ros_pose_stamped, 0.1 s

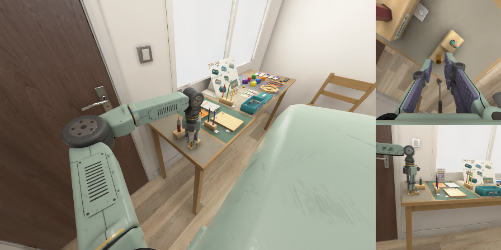R 518 -433 59, 0 0 -100, -83 -55 0, 24. Base. Camera 213 -64 552, 52 -58 -63, -75 -67 0
pose: {position: {x: 0.5183, y: -0.4335, z: 0.0595}, orientation: {x: -0.881, y: 0.474, z: -0.002, w: 0.001}}
gripper: {position: 0.0238}
base: {forward: 0.0000, left: 0.0000, turn_left: 0.000}

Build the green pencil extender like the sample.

pose: {position: {x: 0.5183, y: -0.4335, z: 0.0505}, orientation: {x: -0.881, y: 0.474, z: -0.002, w: 0.001}}
base: {forward: 0.0000, left: -0.0001, turn_left: 0.000}
